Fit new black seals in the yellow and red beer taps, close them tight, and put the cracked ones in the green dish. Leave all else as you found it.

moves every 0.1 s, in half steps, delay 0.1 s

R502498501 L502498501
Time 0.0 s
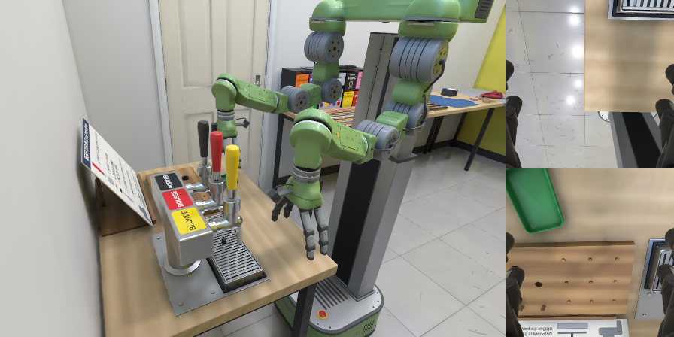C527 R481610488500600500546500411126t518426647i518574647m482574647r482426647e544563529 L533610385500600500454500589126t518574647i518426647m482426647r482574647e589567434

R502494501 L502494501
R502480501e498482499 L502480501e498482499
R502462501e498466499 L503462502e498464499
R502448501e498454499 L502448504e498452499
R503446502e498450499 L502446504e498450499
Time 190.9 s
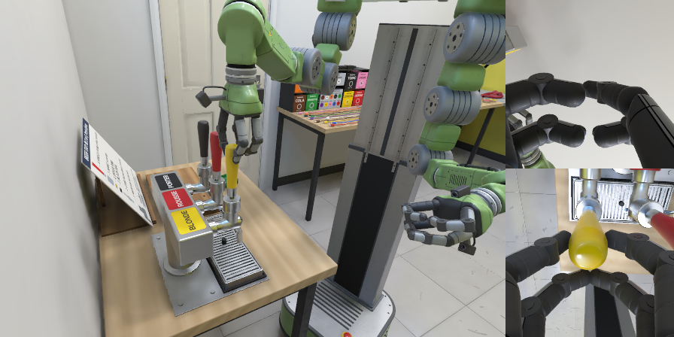C527 R496562391500600500456500590025t519479646i518520645m482505641r482494641e535523454 L575579347409516461532466412000t500500647i518489608m482489608r482511608e640586446

R504496486500616500500t500528486i500462478m500478486r500522486e496488485
R501496486498616501500e496494485
R497496487498616501500e494494487
R494496487498616501500e493492485
R491496489500616500500e490492485 Le500500497
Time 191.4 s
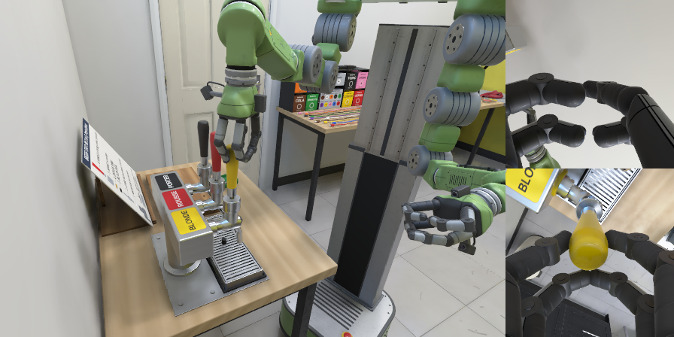C527 R496562387500600500563500578024t519480645i518520645m482505640r482495640e534521450 L575578347409516461532466412000t500500647i518489608m482489608r482511608e640587446

R488496492500616500500e487498485 Le500496497
R485496494498616501500e488498489
R485496497498616501500e488502492 Le499498498
R483496501498616501500e486500493
R483496504501616502500e489500496
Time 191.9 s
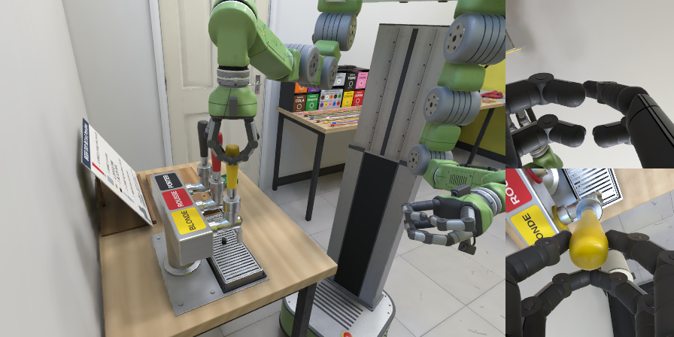C527 R492562385500600500600500497024t519480645i518520645m482505640r482495640e532521448 L575578347409516461532466412000t500500647i518489608m482489608r482511608e640586446

R484496508501616502500e490498501
R485496513500614500500e493498504
R487496516498614501500e492498506
R488496517501616502500e495498507
R491496520501616502500e496500508
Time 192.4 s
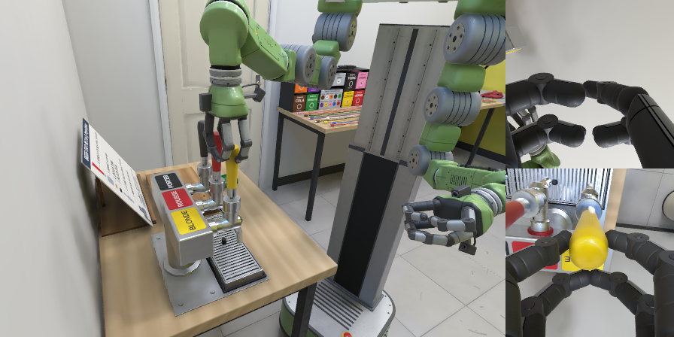C527 R489562387500600500549500413024t519480645i518519645m482505640r482495640e530521449 L575578347409516461532466412000t500500647i518489608m482489608r482511608e640587446

R495496522500616500500e499500511
R498496523500616500500e503496516 Le500496500
R502496522500616500500e505498512
R507496520500616500500e506498513 Le500504497
R509496521500616500500t499521491i501470485m500484490r500517490e506504510
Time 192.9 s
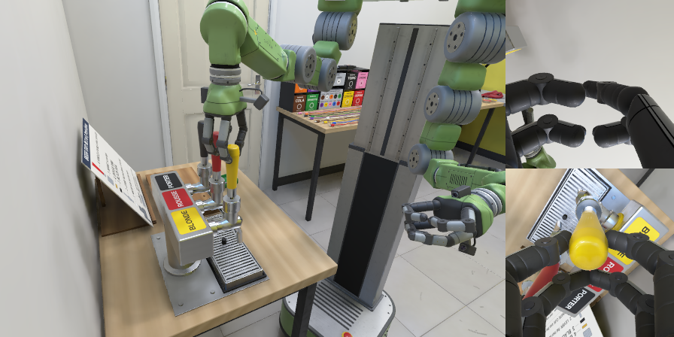C527 R489562391500600500451500413024t519480645i518519645m482505640r482495640e530522452 L575579347409516461532466412000t500500647i518489608m482489608r482511608e640586446

R513496518500616500500t500507497i500489496m500494497r500506497e506512508
R512496514500600500500t500499500i500500501m500501500r500499500e504518502 Le499504496
R502496509500524500500t500499500i500501500
R493498504502440499500t500499500i500501500m500501500r500499500
R487498497502394499500t500499500i500501499m500502500r500498500
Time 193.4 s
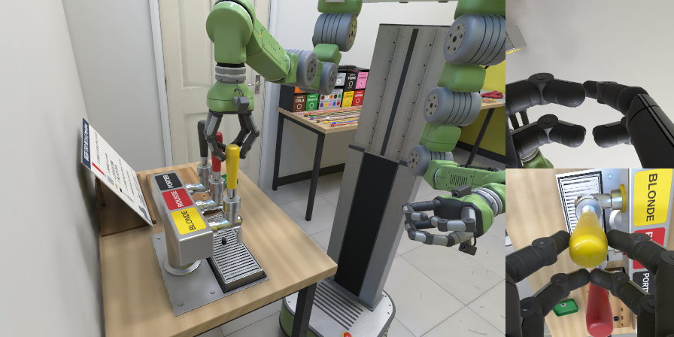C527 R490562393500600500410500457029t519477646i518522646m482507641r482493641e532524454 L575578347409516461532466412000t500500647i518489608m482489608r482511608e640587446

R488500492500384500500t500498500i500501499
R491500486500384500500t500499500i500501499
R497498484500386500500t500501500
R500496484500384500500t500502500e494486487 Le500498497
R504498486499384498500t500501500i500500501m500509503r500491503e497496487
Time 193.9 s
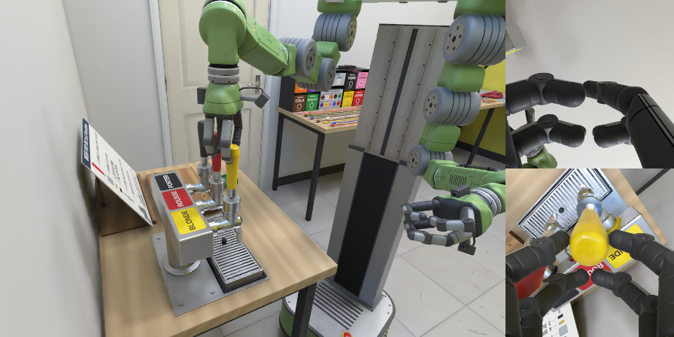C527 R488562390500600501489501401031t519477646i518524645m482509641r482491641e530517452 L575579347409516461532466412000t500500647i518489608m482489608r482511608e640587446

R505500488499384498500t500499501m500511504r500489504e497498487
R508498488500384500500t500499500i500500501r500491503e501496489
R511498491498384501500t500499500m500506501r500494501e505498491
R514498491498386501500t500499500i500501500m500505501r500495501e505498493
R517500496500386500500e506500495
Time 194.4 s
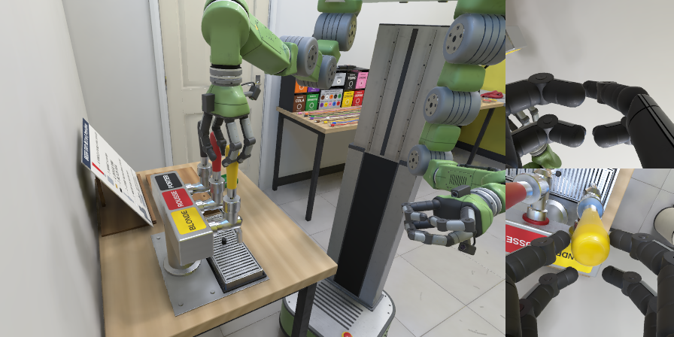C527 R489562386500600500580500440032t519476646i518524646m482520645r482480645e530516449 L575579347409516461532466412000t500500647i518489608m482489608r482511608e640586446

R520498499500384500500e507504496
R518498503500384500500m500502501r500498501e507506499
R518498506500384500500m500502501r500498501e508504501
R518500509500384500500m500502501r500498501e508506504
R516498513500384500500t500499501m500502501e507508505
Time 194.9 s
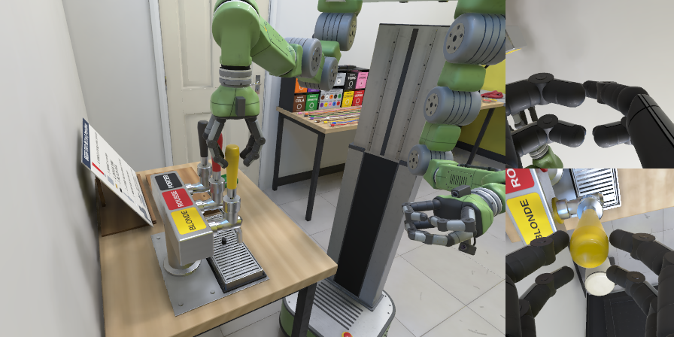C527 R494562385500600500593500537034t519475646i518525646m482524646r482476646e533517449 L575578347409516461532466412000t500500647i518489608m482489608r482511608e640586446

R514500517500384500500e506508508
R511498517500386500500m500501500r500499500e505504509
R508498519500384500500e505500512 Le499498498
R504498520500384500500e502504512
R499500521500384500500e501506510
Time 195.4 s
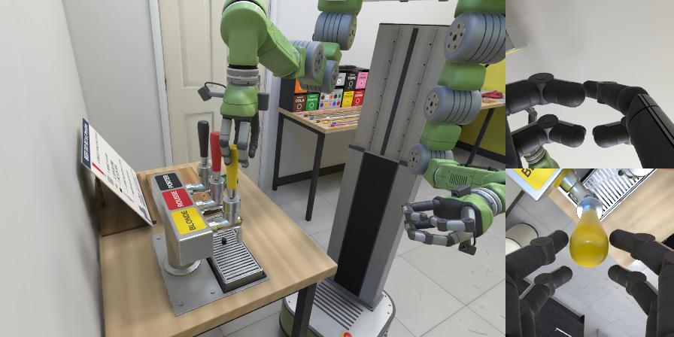C527 R497562388500600500516500599035t519474647i518525646m482525647r482475646e535519452 L575579347409516461532466412000t500500647i518489608m482489608r482511608e640586446

R497498521500386500500e496506508
R494498521502384499500e495500507
R491500518502384499500t500504499i500498500m500497500r500502500e495496507
R489500515500384500500t500509499i500493500m500492500r500508500e495492507 Le500496500
R487498513500392500500t500506500i500490501m500490500r500511500e494492505 Le500502500
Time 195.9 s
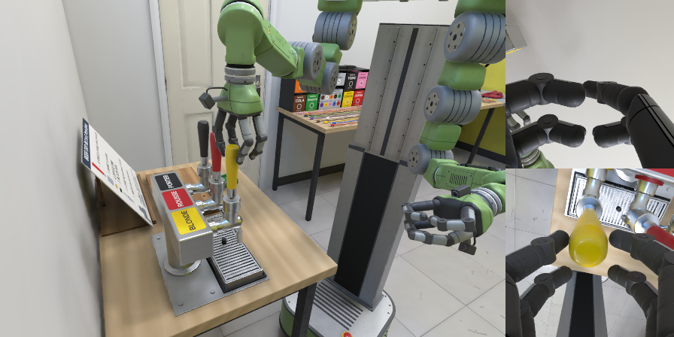C527 R495562393500600500424500565032t519477647i518524646m482524647r482476646e535520455 L575578347409516461532466412000t500500647i518489608m482489608r482511608e640586446

R492498509500430500500t500499500i500500501m500495500r500505500
R497498505500472500500i500502500m500495500r500505500
Rt499514495i500482493m500485494r500514494
Rt500526489i500465483m500470484r500530484
R503498503500508500500t500535482i500454471m500462473r500538473
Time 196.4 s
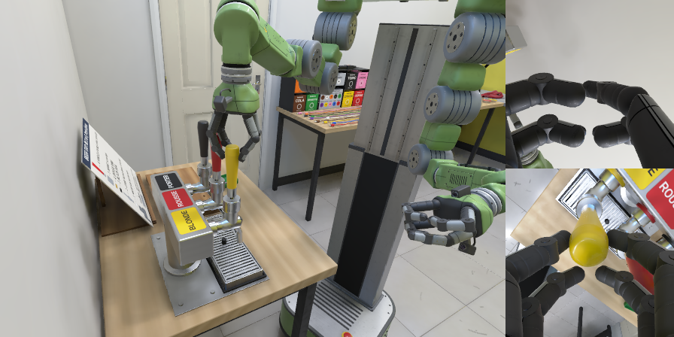C527 R494562394500600500404500529026t518479646i518521647m482508644r482491644e535519456 L575579347409516461532466412000t500500647i518489608m482489608r482511608e640586446

R506498501500546500500t500537479i500450466m500466474r500534474
R510496497498588501500t500538478i500449465m500466474r500534474
R512496493498610501500
R512496490498616501500
R508496488500616500500e498504486 Le500502497
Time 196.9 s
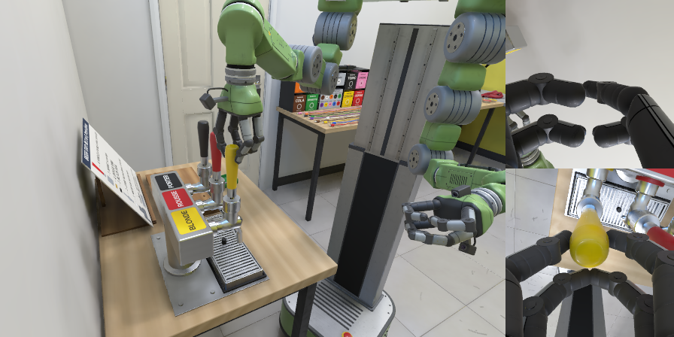C527 R496562392500600500438500578024t519480646i518520646m482504641r482495641e535522455 L575578347409516461532466412000t500500647i518489608m482489608r482511608e640586446

R504496486500616500500e498492486
R501496486500616500500e497490487
R497496487498616501500e496494485
R495496488498616501500e494494487
R491496489500614500500e493492485
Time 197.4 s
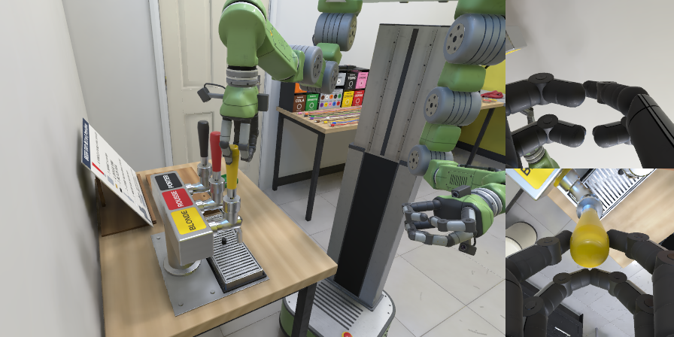C527 R497562387500600500535500594024t519481646i518520646m482504641r482495641e535522452 L575579347409516461532466412000t500500647i518489608m482489608r482511608e640586446

R488496492500616500500e489496483 Le500502497
R485496494501616502500e488498486 Le500498497
R485496497500616503500e487502487 Le500496497
R483496501498616501500e489498493
R484496506498616501500e489498496
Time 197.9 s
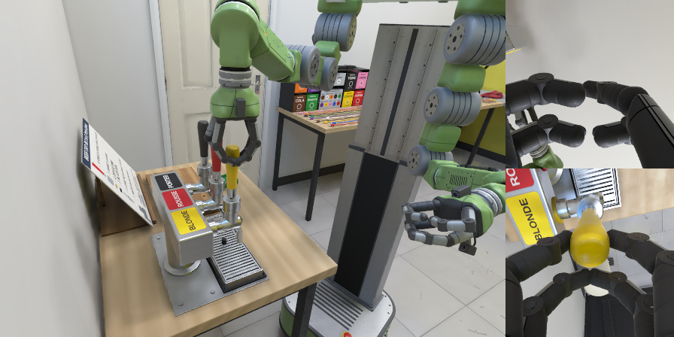C527 R493563385500600500598500518024t519481646i518520646m482504641r482495641e532521448 L575579347409516461532466412000t500500647i518489608m482489608r482511608e640587446

R484496508500616500500e488500495 Le500502497
R485496513500616500500e487500497
R486496514500614500500e491498502
R488496517500614500500e493498504
R493496519500616500500e494500505
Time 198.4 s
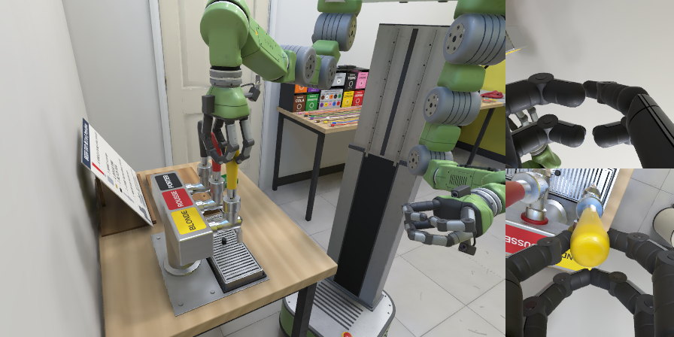C527 R489563386500600500567500425024t519481646i518520646m482504641r482495641e530522448 L575579347409516461532466412000t500500647i518489608m482489608r482511608e640586446

R495496519500616500500e498498507
R499496521500616500500e501494510 Le500496497
R502496522500616500500e503494513 Le500502497
R507496520500616500500e503498510
R510496518500616500500e502504509
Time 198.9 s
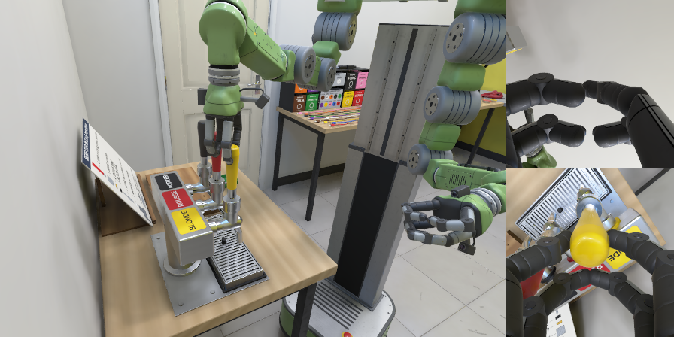C527 R488563391500600500471500404024t519481646i518520646m482504641r482495641e530522452 L575579347409516461532466412000t500500647i518489608m482489608r482511608e640586446

R511496517500616500500t500530485i500458476m500473482r500527482e504506507
R514496514500616500500t500511496i500484495m500490495r500510495e505510506
R515498511500600500500t500499500i500500501m500500501r500500501e507512505
R504498505499524498500t500499500i500501500m500501500r500499500e499502498
R493498498499440498500t500499499i500501499m500501499r500499499
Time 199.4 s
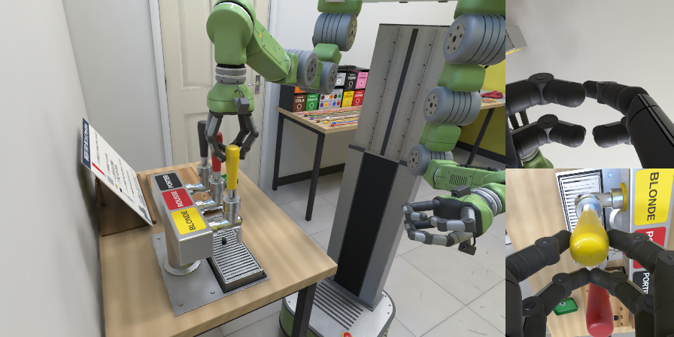C527 R491562393500600500407500463028t519478647i518522648m482507643r482493642e532524454 L575578347409516461532466412000t500500647i518489608m482489608r482511608e640587446

R486498493500394500500t500499499i500501499m500501499r500499499
R488500492500386500500t500496500i500505500m500507501r500493501
R491500489500384500500t500495500m500513503r500487503
R495498488500384500500i500502500m500514504r500486504
R500498484500384500500t499500500m500511503r500489503e497482487
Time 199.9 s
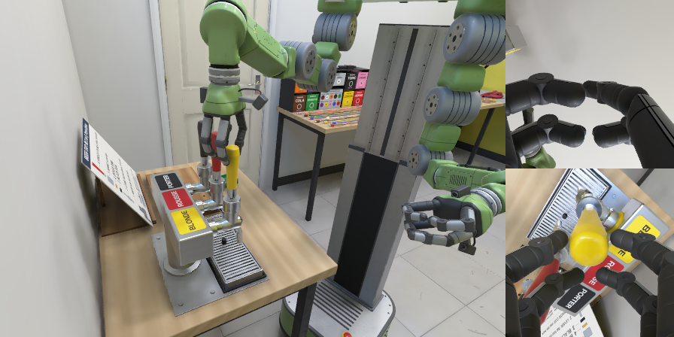C527 R488563391500600500470500405037t519473646i518526647m482516644r482484644e531519453 L575579347409516461532466412000t500500647i518489608m482489608r482511608e640586446

R503498485500384500500m500507502e496492485
R507498486500384500500r500496501e500496487
R508498488500386500500e501496489
R512500490500386500500e501502489 Le500498497
R515498493500384500500m500501500e504500492
